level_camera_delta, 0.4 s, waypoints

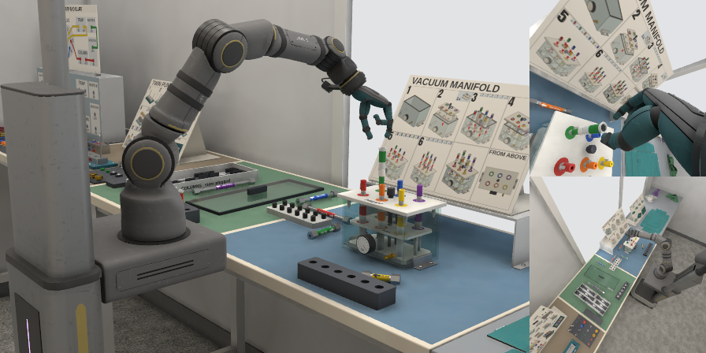R 261 287 1629, 8 97 -24, 99 -5 15, 16, tips 13 19 105, 13 60 105, 5 36 60. Base. Camera 553, 0 23 97, 100 0 0

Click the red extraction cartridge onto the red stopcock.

R363521593500500500501t500500500i500500500m500500502
